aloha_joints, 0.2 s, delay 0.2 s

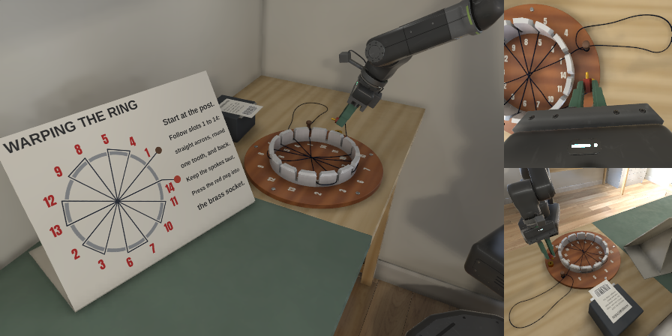R joints -20 30 92 12 34 -25, 576 147 68, 34 25 -91, 59 -81 0, 15. Torso joints 338. Camera -131 922 598, 68 -47 -56, -56 -83 1
[-0.346, 0.523, 1.604, 0.213, 0.600, -0.434, 0.13, 0.338]

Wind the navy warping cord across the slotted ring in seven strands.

[-0.452, 0.482, 1.666, 0.206, 0.552, -0.060, 0.00, 0.338]
